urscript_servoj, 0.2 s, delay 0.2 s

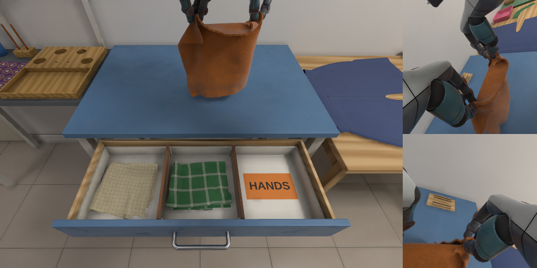R joints 153 37 -110 103 76 -84 90, 797 -141 410, 2 -1 -100, 89 -45 2, 0, tips 21 48 152, 30 69 153, 5 68 153. L joints 150 36 -108 97 102 -50 17, 790 19 407, 1 -1 -100, -73 69 -2, 0, tips 22 -50 152, 31 -71 154, 6 -65 152. Torso joints 379. Base. Head 0 50. Camera 230 0 598, 64 0 -77, 0 -100 0
servoj([2.6693, 0.6440, -1.9244, 1.7899, 1.3286, -1.4634, 1.5789]) # right
rq_move(255) # right
set_thumb([0.021, 0.048, 0.152]) # right
set_index([0.030, 0.069, 0.153]) # right
set_middle([0.005, 0.068, 0.153]) # right
servoj([2.6119, 0.6304, -1.8910, 1.6882, 1.7826, -0.8727, 0.2956]) # left
rq_move(255) # left
set_thumb([0.022, -0.050, 0.152]) # left
set_index([0.031, -0.071, 0.154]) # left
set_middle([0.006, -0.065, 0.152]) # left
set_torso([0.379])
set_base([0.000, 0.000, 0.0000])
set_head([-0.0007, 0.8742])

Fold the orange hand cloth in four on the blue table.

servoj([2.6600, 0.5385, -1.8396, 1.7688, 1.3855, -1.6468, 1.7582]) # right
set_thumb([0.023, 0.061, 0.147]) # right
set_index([0.029, 0.060, 0.150]) # right
set_middle([0.006, 0.065, 0.151]) # right
servoj([2.6471, 0.7528, -1.8682, 1.7240, 1.8516, -0.9501, 0.1766]) # left
set_thumb([0.023, -0.061, 0.147]) # left
set_index([0.030, -0.059, 0.150]) # left
set_middle([0.006, -0.065, 0.151]) # left
set_base([0.000, 0.000, -0.0001])
set_head([-0.0007, 0.8730])
